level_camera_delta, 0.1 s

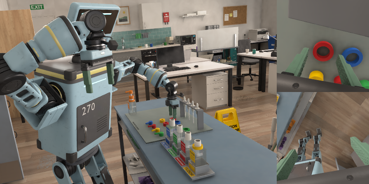R -143 180 826, 0 100 0, -49 0 -87, 110. L 188 621 1652, -1 100 0, 27 0 -96, 58. Base. Camera 1515, -2 25 97, 100 9 0

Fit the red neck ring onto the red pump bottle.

R500500500 L501508499500500500500 B500500500
